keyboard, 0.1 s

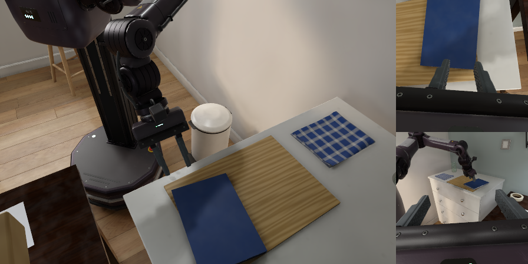R -639 271 622, 95 7 -29, -29 -5 -96, 110. L -41 490 356, 35 83 -43, -92 20 -35, 40. Camera 599, 1 73 68, 100 -2 0

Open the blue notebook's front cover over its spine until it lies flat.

L> a1 f11 s10 i1 l2
